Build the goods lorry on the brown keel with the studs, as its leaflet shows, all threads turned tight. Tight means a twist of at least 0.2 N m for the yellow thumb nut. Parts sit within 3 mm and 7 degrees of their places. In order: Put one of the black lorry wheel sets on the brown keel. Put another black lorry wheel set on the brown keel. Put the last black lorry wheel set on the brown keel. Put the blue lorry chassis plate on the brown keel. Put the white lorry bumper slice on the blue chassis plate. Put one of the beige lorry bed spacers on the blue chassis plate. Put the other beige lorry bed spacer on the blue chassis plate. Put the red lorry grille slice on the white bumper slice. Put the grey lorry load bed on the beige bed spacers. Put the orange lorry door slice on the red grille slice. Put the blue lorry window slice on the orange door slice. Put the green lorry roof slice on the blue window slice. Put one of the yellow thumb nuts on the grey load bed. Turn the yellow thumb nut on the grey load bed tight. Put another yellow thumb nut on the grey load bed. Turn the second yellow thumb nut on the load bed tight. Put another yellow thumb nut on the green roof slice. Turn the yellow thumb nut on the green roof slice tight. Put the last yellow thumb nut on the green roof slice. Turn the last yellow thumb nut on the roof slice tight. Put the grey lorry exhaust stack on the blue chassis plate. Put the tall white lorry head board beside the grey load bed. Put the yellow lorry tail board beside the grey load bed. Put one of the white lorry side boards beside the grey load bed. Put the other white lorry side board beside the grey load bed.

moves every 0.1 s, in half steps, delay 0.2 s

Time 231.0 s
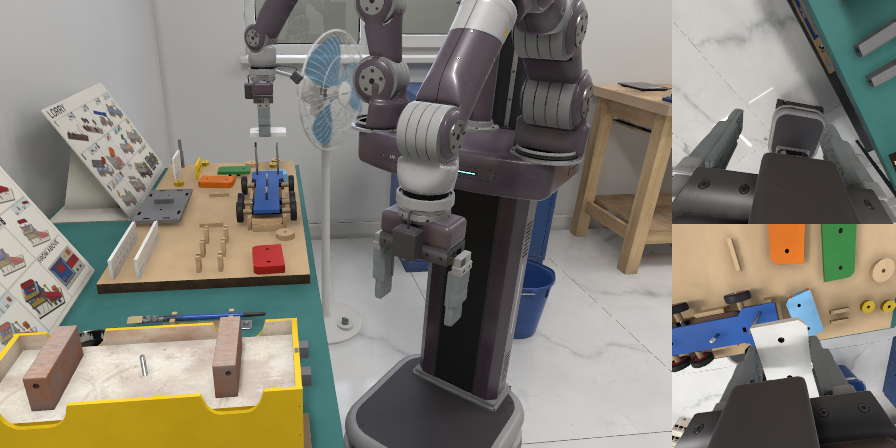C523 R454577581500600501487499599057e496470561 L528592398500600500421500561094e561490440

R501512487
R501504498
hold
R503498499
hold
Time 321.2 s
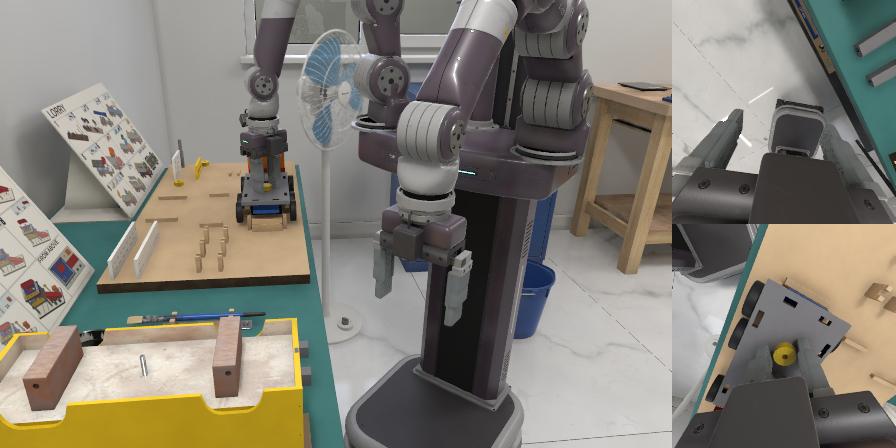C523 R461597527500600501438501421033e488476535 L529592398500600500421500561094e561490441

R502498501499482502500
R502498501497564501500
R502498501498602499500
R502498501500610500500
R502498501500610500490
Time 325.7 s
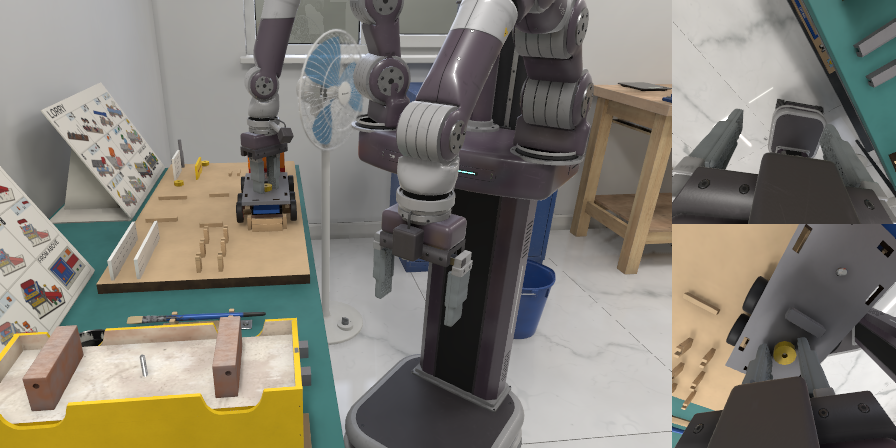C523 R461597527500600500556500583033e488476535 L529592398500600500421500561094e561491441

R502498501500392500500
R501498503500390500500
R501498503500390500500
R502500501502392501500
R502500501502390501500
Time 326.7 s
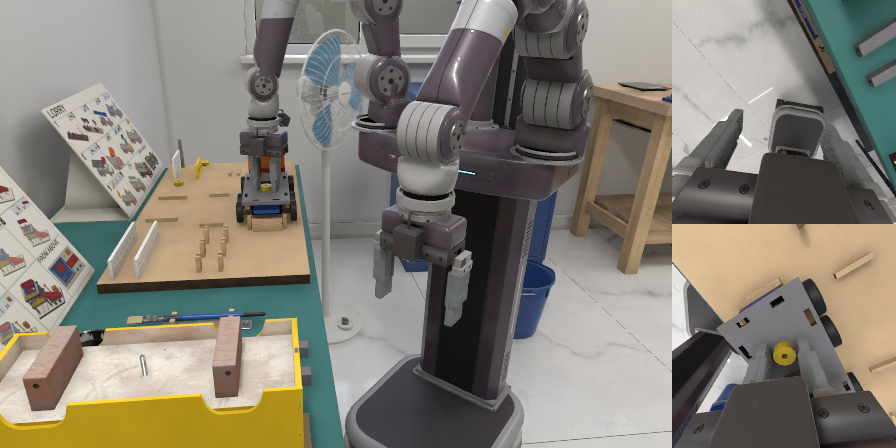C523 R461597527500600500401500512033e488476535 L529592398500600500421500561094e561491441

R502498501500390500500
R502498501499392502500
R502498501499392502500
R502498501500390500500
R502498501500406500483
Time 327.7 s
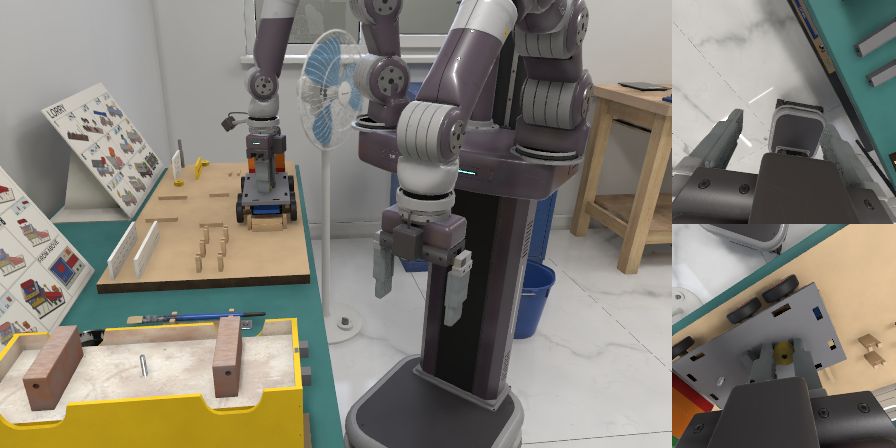C523 R461597527501600500471500404024e488476535 L529592398500600500421500561094e561491441

R502498501500610500500
R502498501500610500500
R502498501500610500500
R502498501500608500500
R502498501500608500500
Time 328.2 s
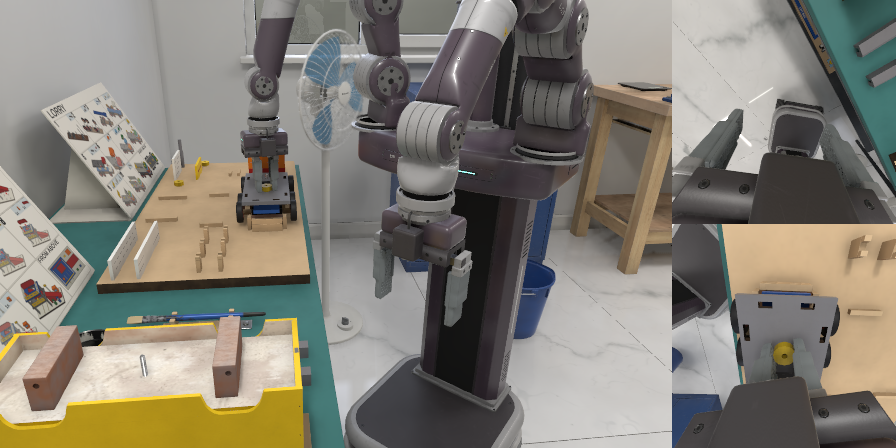C523 R461597527500600500403500475024e488476535 L528592398500600500421500561094e561491441

R502498501500610500500
R502498501500610500500
R502498501500610500500
R502498501499608502500
R502498501499608502500
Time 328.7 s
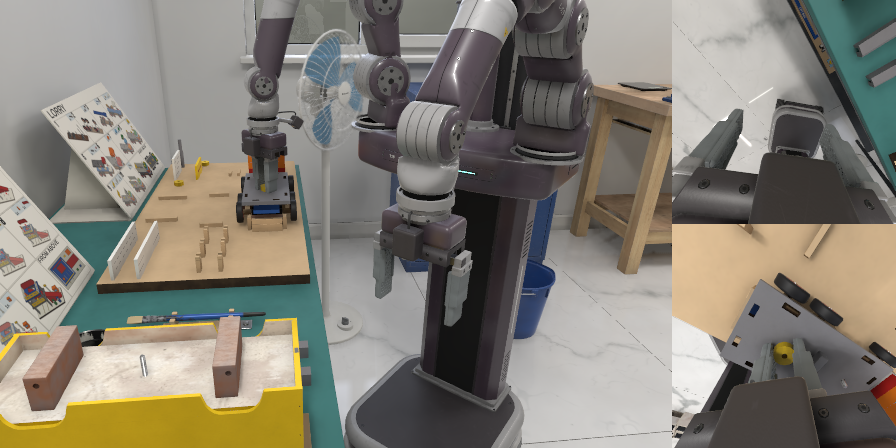C523 R461597527500600501429500570023e488476535 L529592398500600500421500561094e561490441

R502498501500610500500
R502498501500610500500
R502498501499610502500
R502498501499608502500
R502498501500608500500
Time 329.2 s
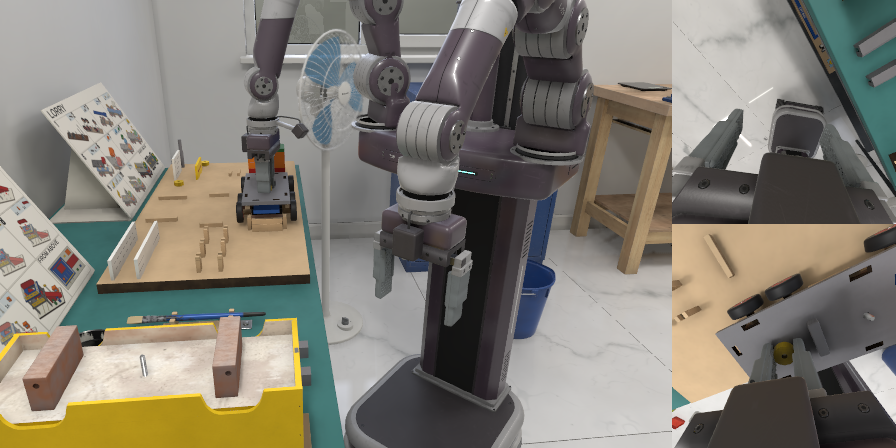C523 R461597527500600500523500597023e488476535 L529592398500600500421500561094e561490441

R502498501500610500500
R502498501500610500500
R502498501500608500500
R502498501499608502500
R502498501500610500500
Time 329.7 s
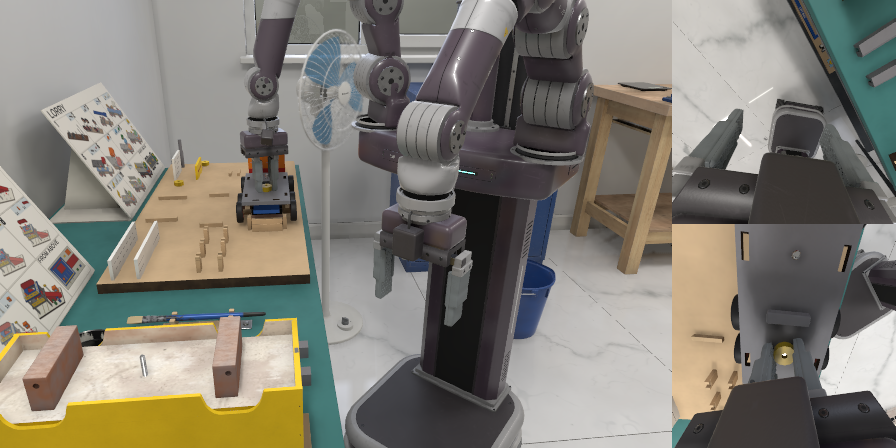C523 R461597527500600500595500531023e488476535 L529592398500600500421500561094e561491441

R502498501500610500500
R502498501500610500500
R502498501500602500500
R502498501500562500500
R502498501500522500500
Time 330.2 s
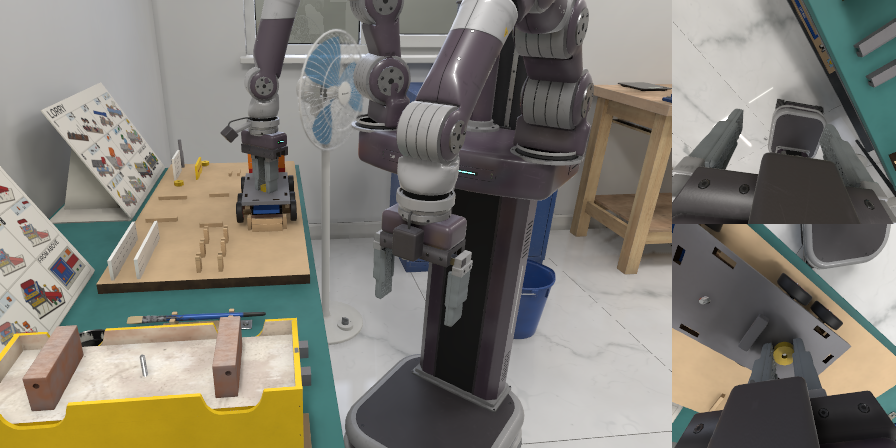C523 R461598527500600500576500435023e488476535 L529592398500600500421500561094e561491441

hold
hold
R502498501500454500510
R502498501498410499500
R502498501498392499500
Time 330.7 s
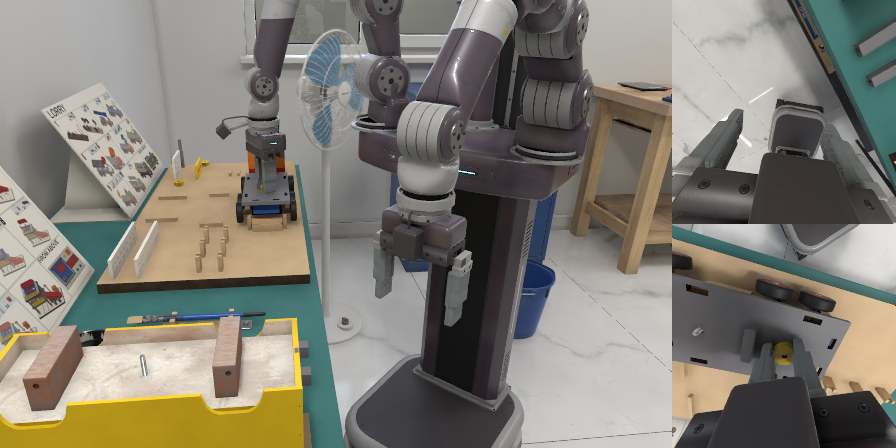C523 R461598527500600501555501416023e488476535 L529592398500600500421500561094e561490441

R502500501500390500500
R502500501500390500500
R502498501500392500500
R502498501500392500500
R502498501500390500500
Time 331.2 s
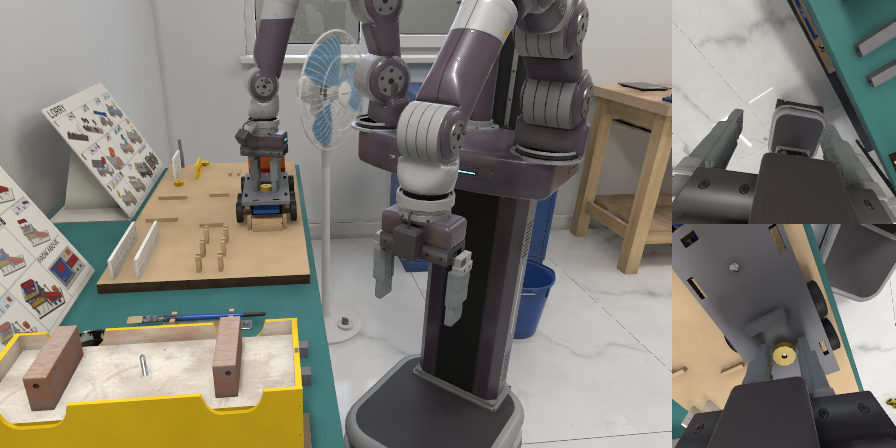C523 R461598527500600500600500496033e488476535 L529592398500600500421500561094e561491441

R502498501500390500500
R502498501500392500500
R502498501500392500500
R502498501500390500500
R502498501500390500500
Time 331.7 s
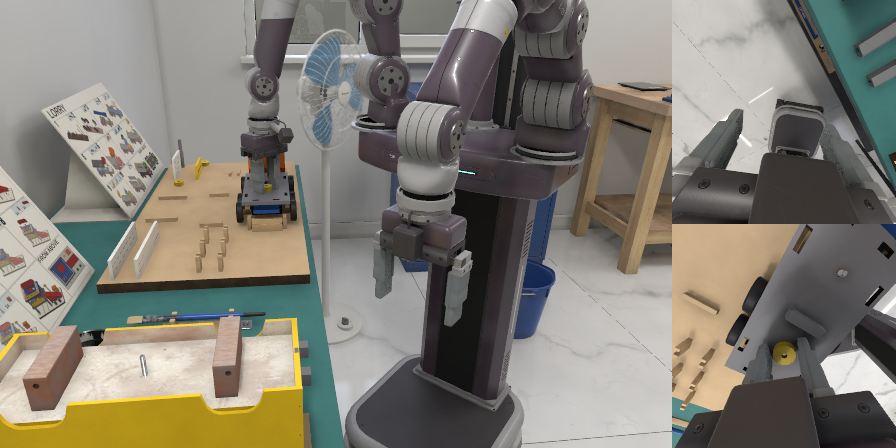C523 R461598527500600500556500583033e488476535 L529592398500600500421500561094e561491441

R502498501500392500500
R502498501500392500500
R502498501500390500500
R502498501500390500500
R502500501500392500500
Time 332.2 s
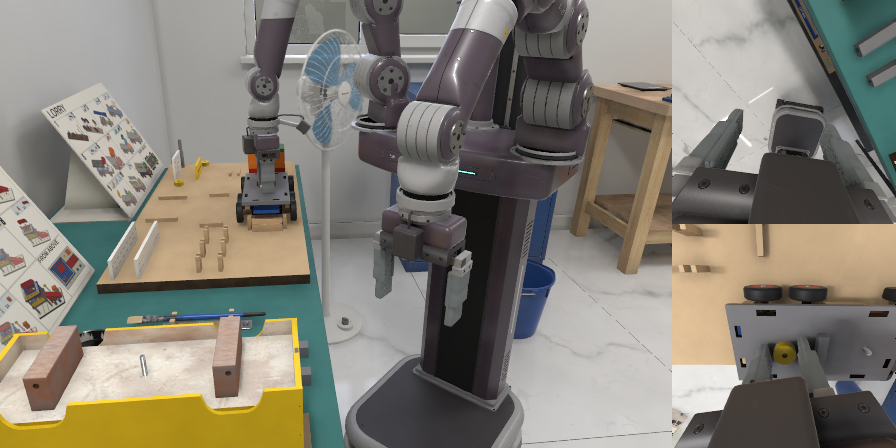C523 R461597527500600500449500586033e488476535 L529592398500600500421500561094e561491441

R502500501500392500500
R501498503502392501500
R501498503502390501500
R502498501500390500500
R502498501500390500500
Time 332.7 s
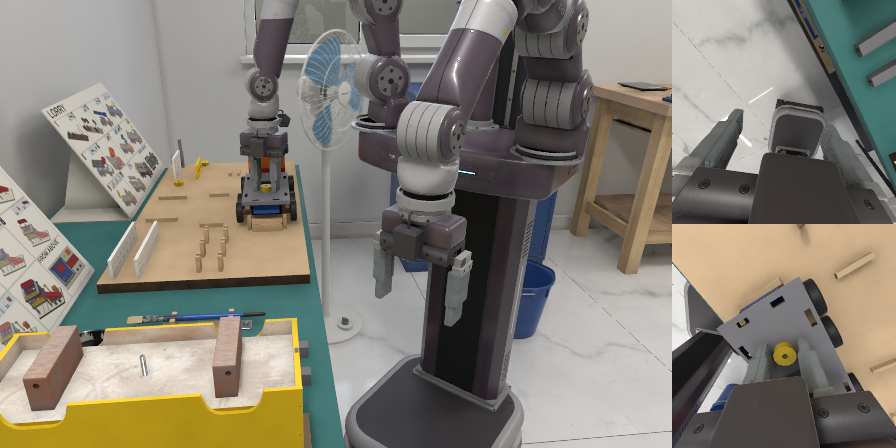C523 R461598527500600500401500512033e488476535 L528592398500600500421500561094e561491441

R502498501500392500500
R502498501499392502500
R502498501499392502500
R502498501500392500500
R502498501500406500483
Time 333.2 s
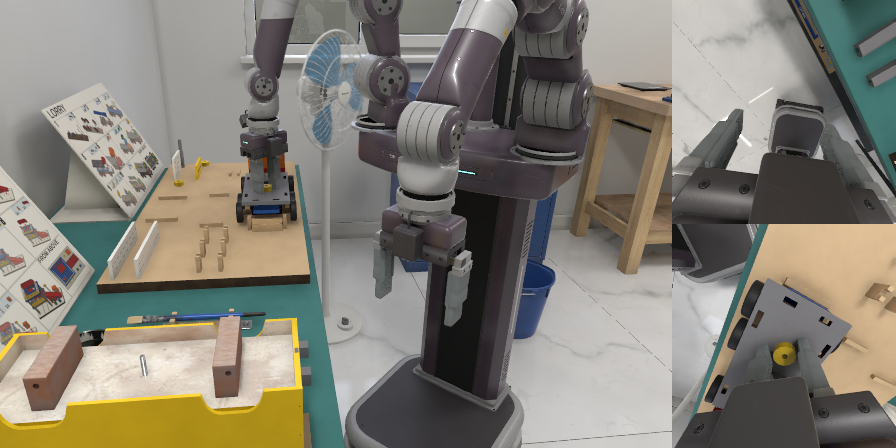C523 R461598527500600500438500421033e488476535 L528592398500600500421500561094e561491441

R500498500500482500500
R500498500500562500500
R500498500500602500500
R502498501500610500491
R502498501500612500500
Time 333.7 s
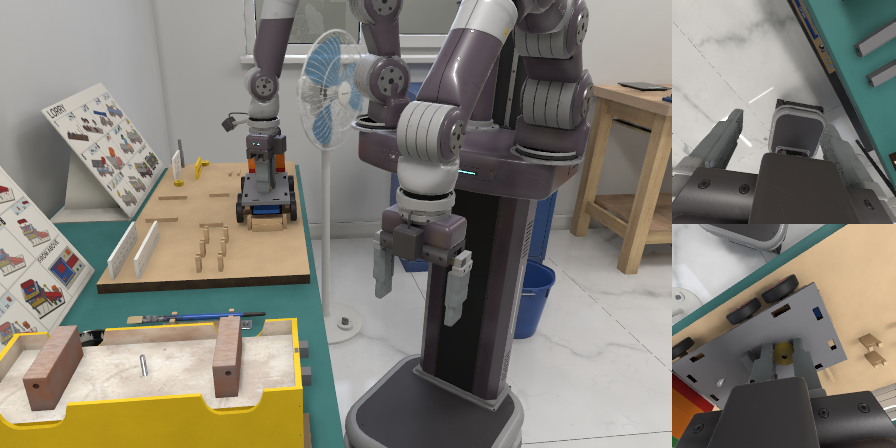C523 R461598527500600500471500404023e487476535 L529592398500600500421500561094e561491441

R502498501500610500500
R502498501500610500500
R502498501500608500500
R502498501500608500500
R502498501500610500500
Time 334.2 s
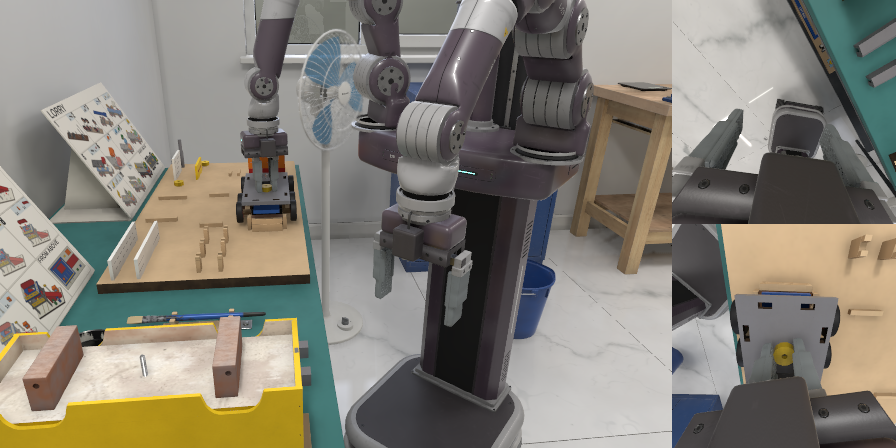C523 R461598527500600500403500476023e487476535 L528592398500600500421500561094e561490441

R502498501500610500500
R502498501500610500500
R504498502500610500500
R504498502500608500500
R504498502500608500500
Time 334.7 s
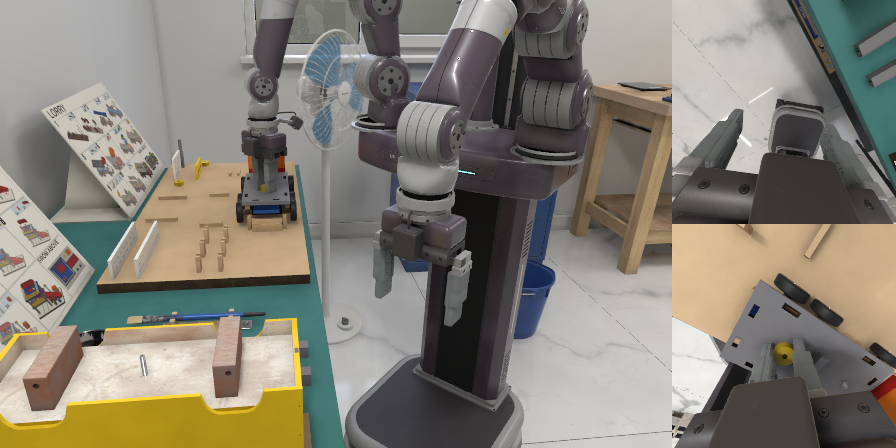C523 R461598527500600500429500570023e487476535 L528592398500600500421500561094e561490441

R502498501500610500500
R502498501500610500500
R502498501500608500500
R503498499500608500500
R503498499499610502500
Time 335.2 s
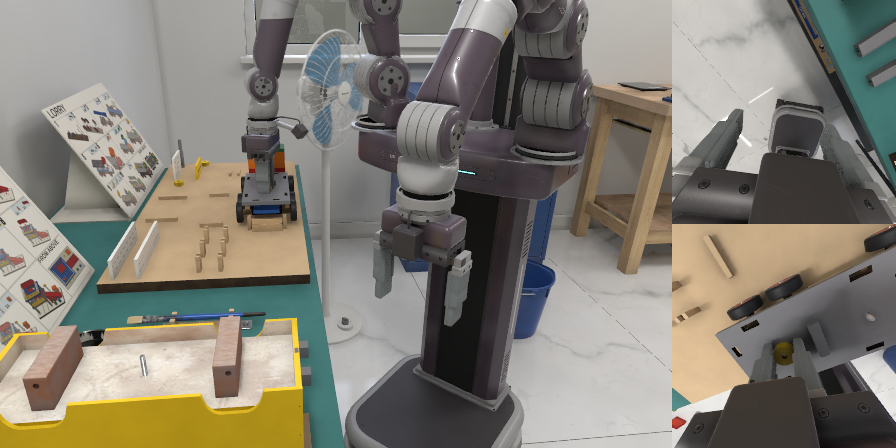C523 R461598527500600500523500597023e487476535 L529592398500600500421500561094e561490441

R503498499499610502500
R503498499500610500500
R503498499500608500500
R503498499500608500500
R503498499499610502500
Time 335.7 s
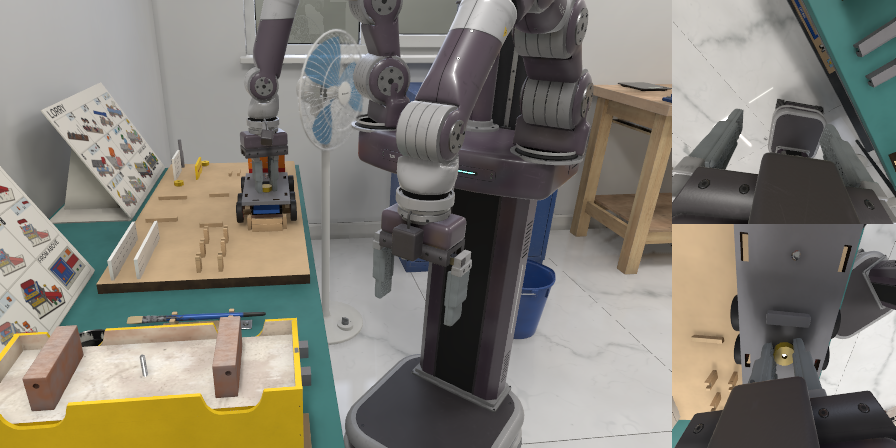C523 R461598527500600500598500521023e487476535 L528592398500600500421500561094e561491441

R503498499499610502500
R501498498500608500500
R501498498500602500500
R500498500499564502500
hold
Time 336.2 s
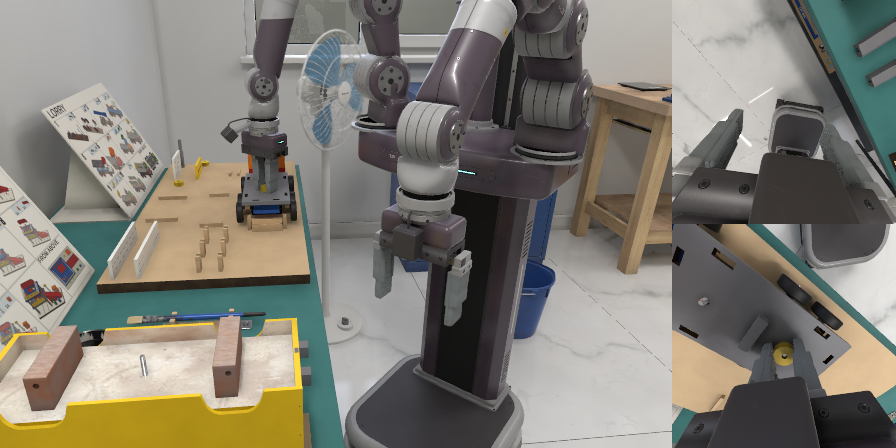C523 R461598527501600500576500435023e487476535 L528592398500600500421500561094e561491440

hold
R500498500499500502500
R500498500499494502510
R500498500500456500500
R502498501500414500500
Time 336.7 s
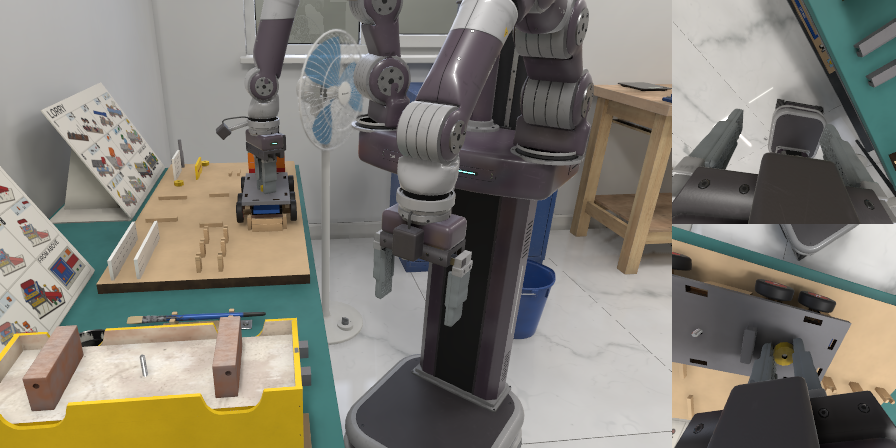C523 R461598527500600500555500416023e487476535 L529592398500600500421500561094e561491440

R502498501499394502500
R504498502500390500500
R504498502500390500500
R502500501500392500500
R502500501500392500500
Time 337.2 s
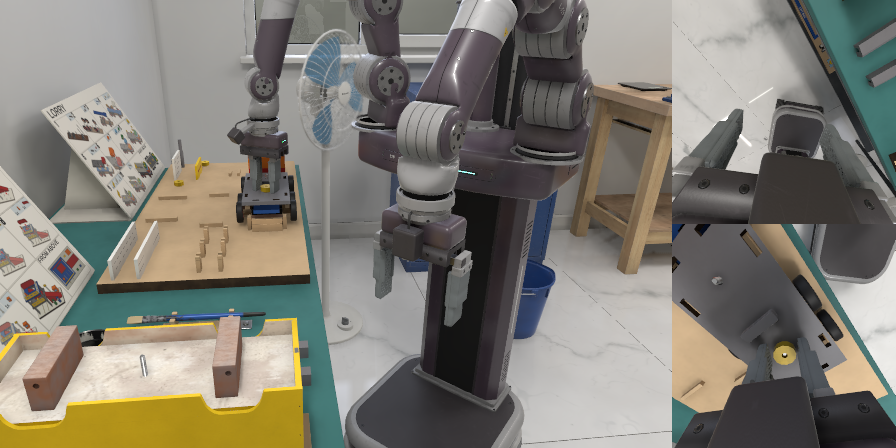C523 R461598527500600500597500475033e487476535 L529592398500600500421500561094e561490441

R502498501500390500500
R502498501500390500500
R502498501500392500500
R502498501500392500500
R502498501500392500500
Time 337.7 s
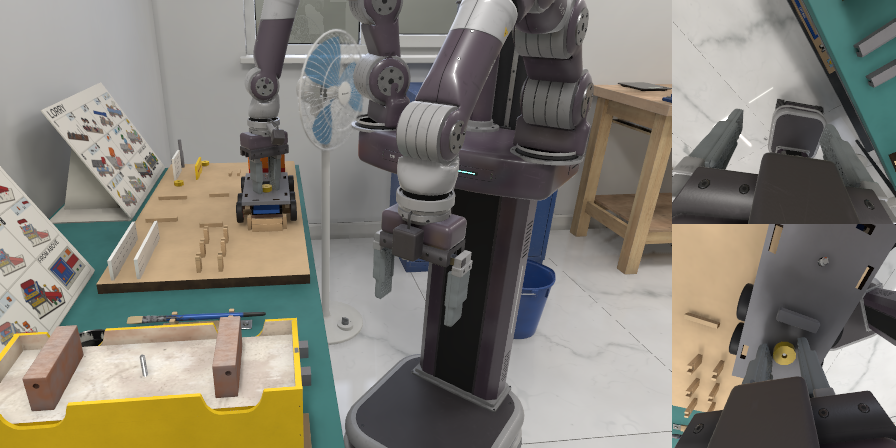C523 R461598527500600500572500570033e487476535 L529592398500600500421500561094e561491441

R502498501500390500500
R502498501500390500500
R502498501500392500500
R502498501502392501500
R502500501502390501500
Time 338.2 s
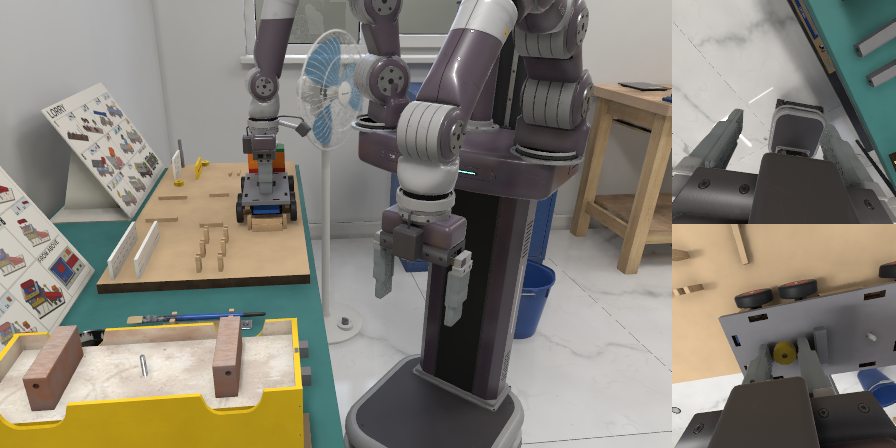C523 R461598527500600500478500598033e487476535 L529592398500600500421500561094e561491441

R502500501500390500500
R502498501500392500500
R501498503500392500500
R502498501500390500500
R502498501500390500500
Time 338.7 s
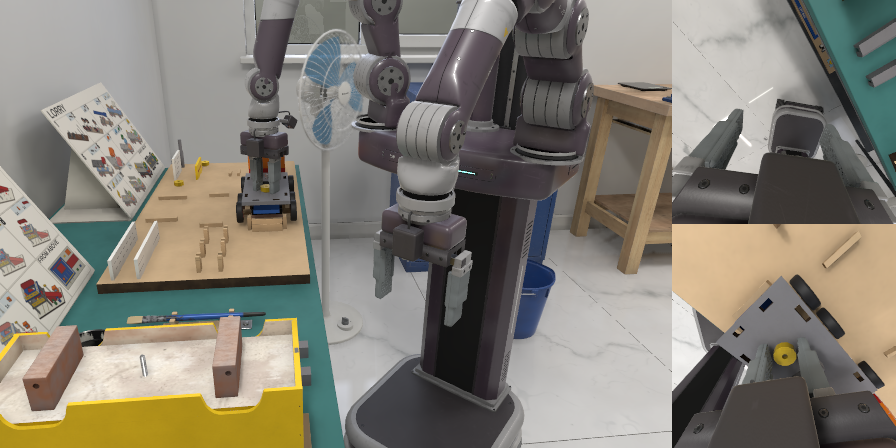C523 R461598527500600500405500532033e487476535 L529592398500600500421500561094e561491441

R502498501502392501500
R502498501499392502500
R502498501500392500500
R501498503500392500500
R502498501500390500500
